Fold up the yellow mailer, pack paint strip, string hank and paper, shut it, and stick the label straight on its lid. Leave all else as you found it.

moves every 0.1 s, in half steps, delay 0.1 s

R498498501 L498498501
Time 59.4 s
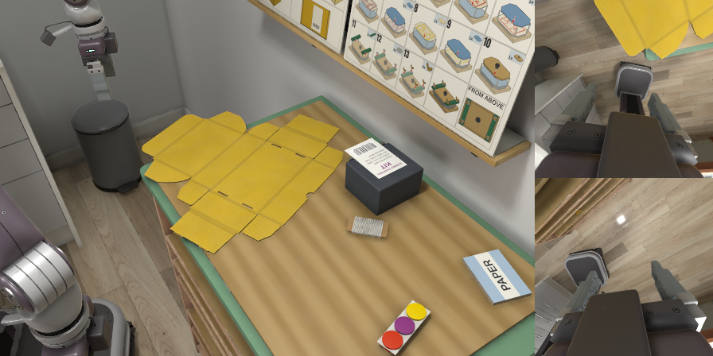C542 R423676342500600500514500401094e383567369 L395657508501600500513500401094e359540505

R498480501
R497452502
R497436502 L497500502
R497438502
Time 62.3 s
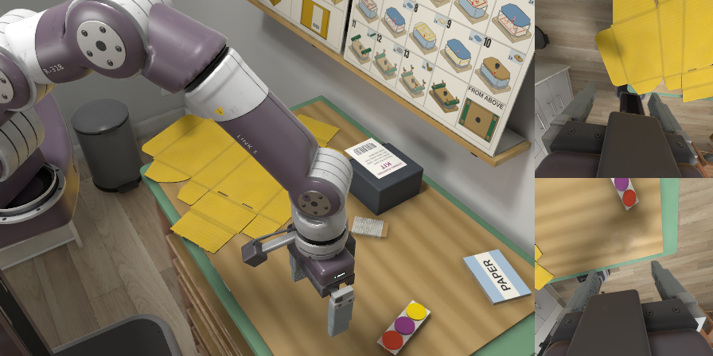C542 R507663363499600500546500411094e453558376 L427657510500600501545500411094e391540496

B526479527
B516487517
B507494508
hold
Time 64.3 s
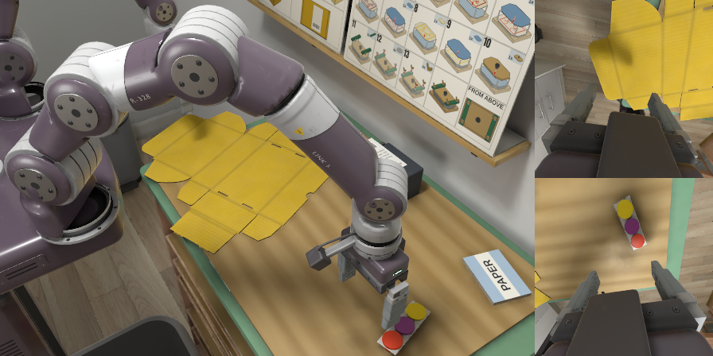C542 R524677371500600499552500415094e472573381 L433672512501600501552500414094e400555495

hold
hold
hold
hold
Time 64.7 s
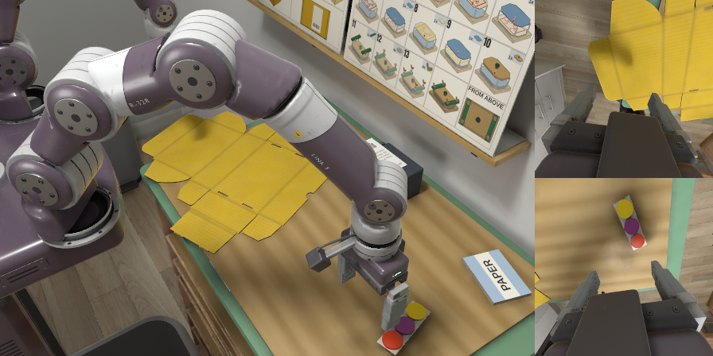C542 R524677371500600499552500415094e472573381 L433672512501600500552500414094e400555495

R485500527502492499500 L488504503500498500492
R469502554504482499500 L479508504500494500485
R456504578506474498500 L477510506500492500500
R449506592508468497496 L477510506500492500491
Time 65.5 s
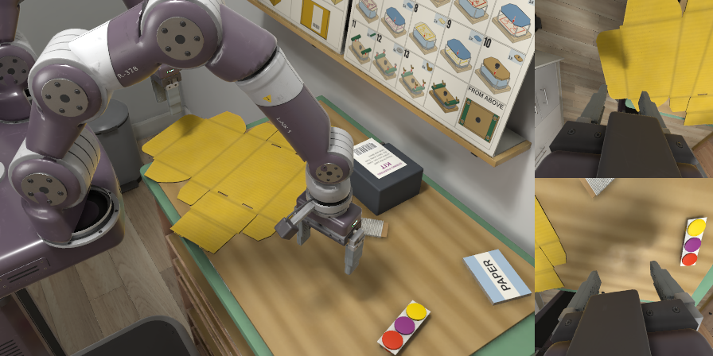C542 R508679400500600507578505438090e466567393 L426676514500600501559501419058e400556497

R442506601511464498500 L470514506500490500500
R444508603511464498500 L468516507501490502488
R444508603512464499500 L471516507501490502500
R444506603512464499497 L473516506500488500489
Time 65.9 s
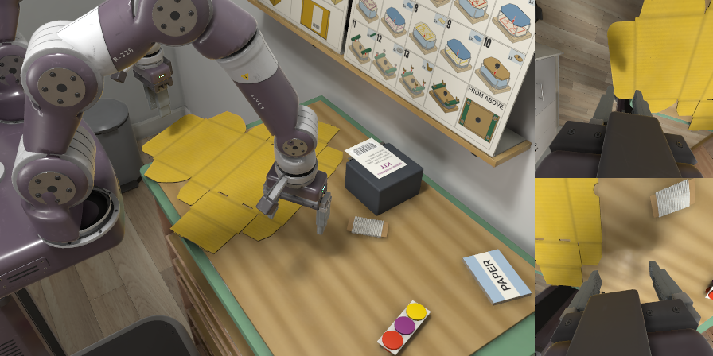C542 R496681422498599514592507462087e462565404 L420680516499600502565502424035e399558500

R442506601512464499500 L472516504500490500500
R442506601512464499500 L470516506501490502488
R444506603512464499500 L470514506503490501500
R444506603512464499497 L472516504502490499497
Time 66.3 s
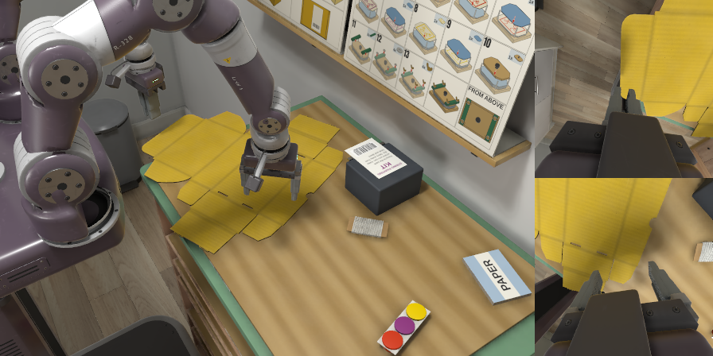C542 R484683444495598520599508489084e457566415 L414684517499600502571502430012e398559503

R444506603512464499500 L479520504500490500500
R444506603512464499500 L483522504501492502500
R444506603512464499500 L487524502501494502500
R442506601512464499497 L487524502500494500492
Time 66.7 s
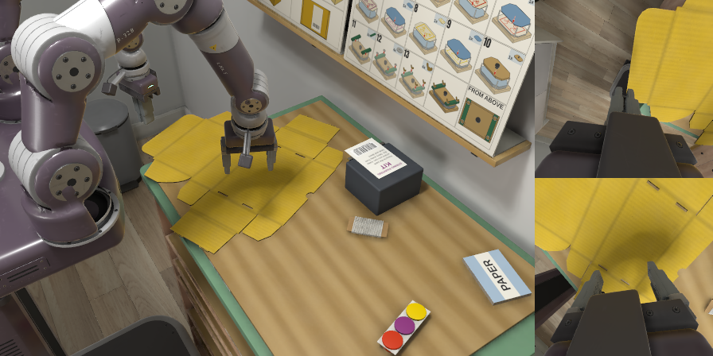C542 R470685469489596524598507519081e450570430 L409689518498600502576503435008e398564507

R442506601512464499500 L488522501500494500500
R442506601512464499500 L491522501502494499500
R442506601512464499500 L494520499502494499500
R445508597512462499500 L496516498
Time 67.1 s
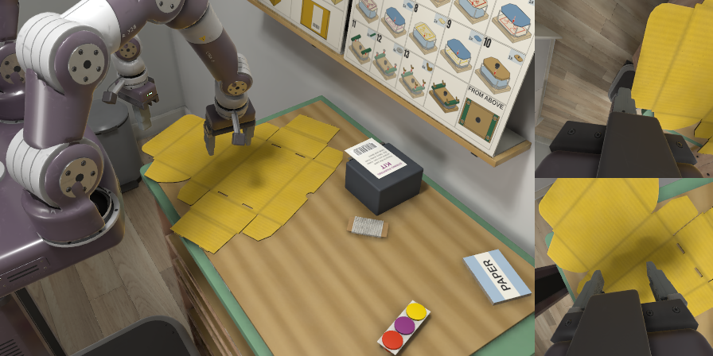C542 R459687488483595527591504542078e446574438 L407694519499600502579503438000e398568508

R455518581513458501500 L499516498501498502500
R468530560514452503497 L499518498501498502500
R482540531512452507500 L501514497500498500500
R494542509510458508500 L501508497
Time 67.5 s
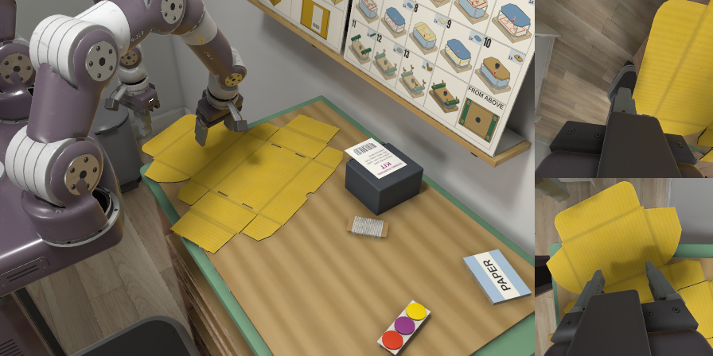C542 R450694504471592526569501573075e445587450 L407699519498600502580503440000e398573508

R500534500508474504500 L501506497
R501522497 L499506498
R499514498 L499504498
R499512498500500500500 L498504497
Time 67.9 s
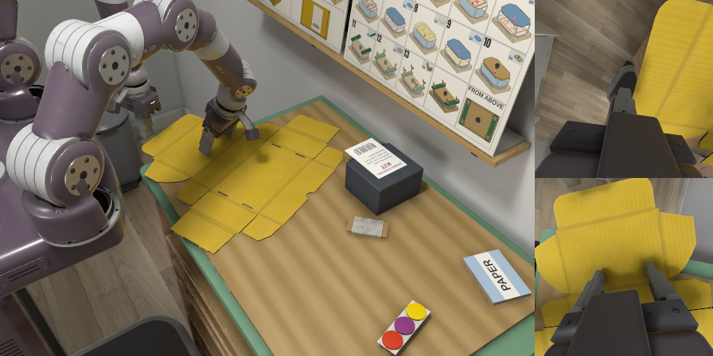C542 R450699504466591525560500580075e447593451 L407700519498600502580503440000e398574508

hold
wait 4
L501498497
hold
hold
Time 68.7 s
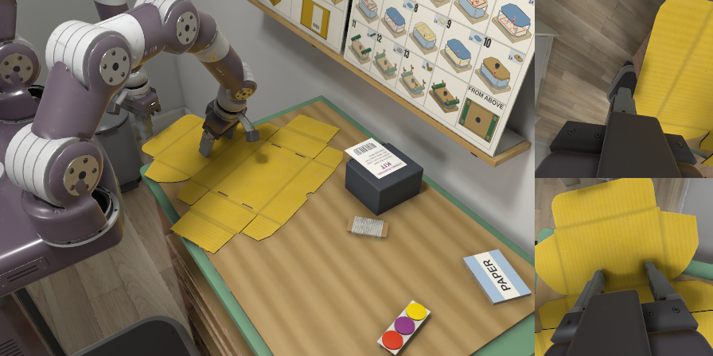C542 R450700504466591525560501580075e448594452 L407701519498600502580503440000e398575508

hold
L506498491
L513498487
L516498487
L514500488
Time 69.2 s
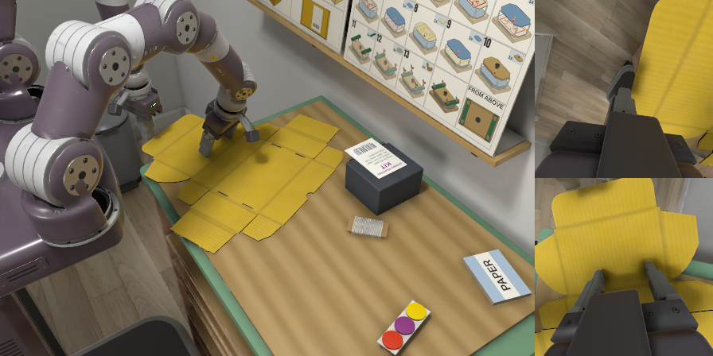C542 R450700504466591525560501580075e448594452 L409701517498600502580503440000e399575507

L508500490
hold
hold
hold
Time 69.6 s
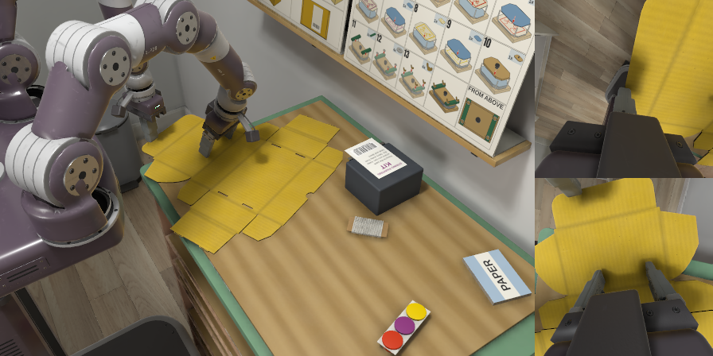C542 R450700504466591525560501580075e448594452 L411701516498600502580503440000e401575505

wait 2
L502494496
L506490494
L506486494
L506482494
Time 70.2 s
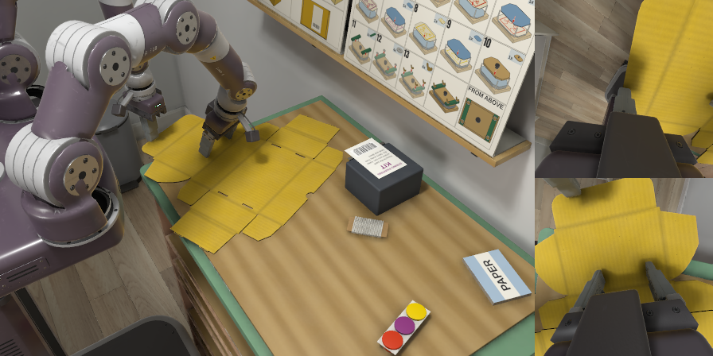C542 R450700504466591525560501580075e448594452 L412699515498600502580503440000e401573505

L506476494499500498500e492482488
L509472492497500495500e489476491
L514468486494500492500
L524466482492500488500
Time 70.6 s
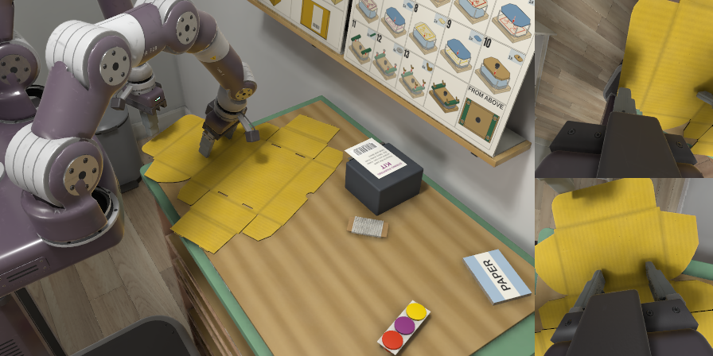C542 R450700504466591525560501580075e448594452 L413694514501600501580500440000e400570503

L534472472489500488500
L546480464491500489500
L549498462496500493500
L549516462498500497500
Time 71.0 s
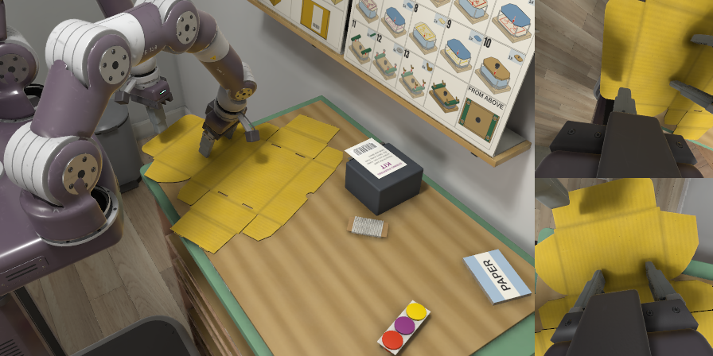C542 R450700504466591525560501580075e448594452 L422689508508600495580490440000e397566498

L538532470
L524538479
L514530488
L506520494
